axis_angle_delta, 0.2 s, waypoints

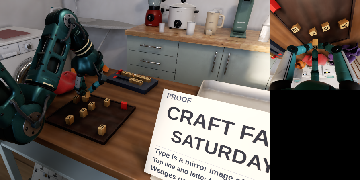R 461 68 86, 13 29 -95, -61 78 16, 13, tips 0 -16 152, 15 8 152, -10 6 149. Base. Camera 1 -355 406, 79 39 -47, 45 -89 2

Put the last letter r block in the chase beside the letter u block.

position: 2.6 -5.2 0.7; rotation: 0.00 0.00 1.00 3.5; gripper: 0.0; thumb: 0.0 0.4 -0.2; index: -0.5 -0.2 -0.2; middle: 0.0 0.0 0.0
base: 0.0 0.0 0.0
